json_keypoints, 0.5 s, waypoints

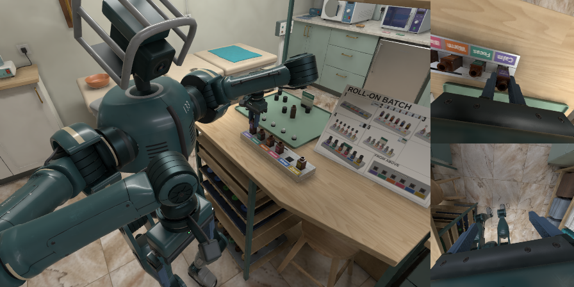R 366 -199 232, 0 0 -100, 0 -100 0, 110. L 91 481 87, 0 0 -100, -95 32 0, 25. Base. Camera 580 -348 685, -53 60 -60, 77 64 -4
{"right": {"points": [365.9, -199.5, 351.9, 365.8, -134.4, 231.9, 365.8, -264.4, 231.8]}, "left": {"points": [90.7, 481.7, 206.7, 69.3, 488.4, 86.7, 111.8, 474.2, 86.7]}, "base": [0.0, 0.0, 0.000]}

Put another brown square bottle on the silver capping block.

{"right": {"points": [365.8, -199.4, 351.8, 365.7, -134.4, 231.8, 365.7, -264.4, 231.8]}, "left": {"points": [90.2, 483.0, 180.3, 80.9, 484.8, 60.2, 99.8, 478.4, 60.3]}, "base": [-0.5, 0.0, 0.000]}
